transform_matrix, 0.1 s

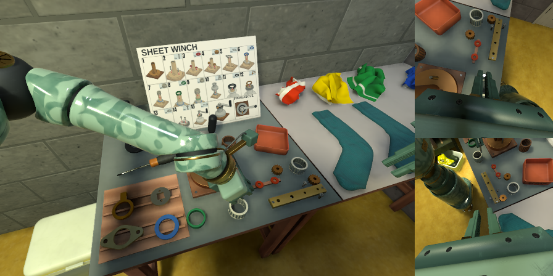R 465 -363 954, -10 57 -82, 98 17 0, 17. L 440 -63 869, 22 -53 -82, -93 -38 -1, 7. Base. Head 6 46. Camera 180 8 1295, 70 7 -72, 10 -100 0
right matrix: -0.140 0.985 -0.102 0.465 0.803 0.174 0.570 -0.363 0.579 -0.002 -0.816 0.954; gripper: 0.017
left matrix: 0.303 -0.927 0.222 0.440 -0.758 -0.376 -0.534 -0.063 0.578 -0.007 -0.816 0.869; gripper: 0.007
base: 0.000 0.000 0.000
head: 0.100 0.797

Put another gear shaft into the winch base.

right matrix: -0.141 0.985 -0.102 0.465 0.804 0.174 0.569 -0.363 0.578 -0.002 -0.816 0.954
left matrix: 0.304 -0.927 0.220 0.444 -0.760 -0.375 -0.531 -0.024 0.575 -0.005 -0.818 0.870; gripper: 0.006
head: 0.102 0.797
